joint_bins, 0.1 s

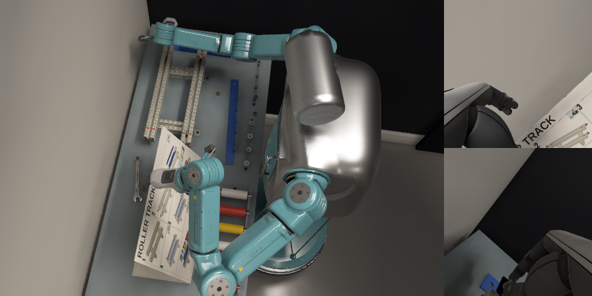R joints 47 22 -17 65 -14 -102 87, 557 -457 874, 0 -9 -100, -1 -100 9, 0, tips 15 37 124, 16 56 126, 7 44 66. L joints 71 49 -32 134 64 -115 59, 419 236 1142, 0 0 -100, -100 0 0, 96, tips 15 12 123, 21 -106 124, 4 -106 125. Torso joints 328. Base. Camera 262 657 2365, 2 -42 -91, -99 -14 4

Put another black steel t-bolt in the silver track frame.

128 129 124 129 132 127 131 0 128 128 128 128 128 128 128 128 128 128 128 128 128 128 128 128 255 128 128 128 128 128 128 128 128 128 129 128 128 128
